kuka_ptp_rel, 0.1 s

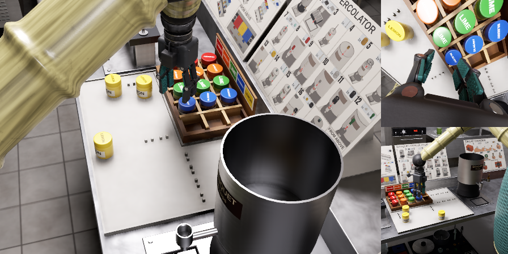R joints 123 5 40 92 -48 -50 34, 762 59 111, 1 1 -100, 36 -93 -1, 54. Torso joints 599. Camera 232 -666 842, 45 56 -69, 80 -60 2

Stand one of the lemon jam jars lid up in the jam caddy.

PTP_REL {A1 -0.20, A2 -1.68, A3 0.96, A4 -0.63, A5 0.27, A6 -0.24, A7 1.40}
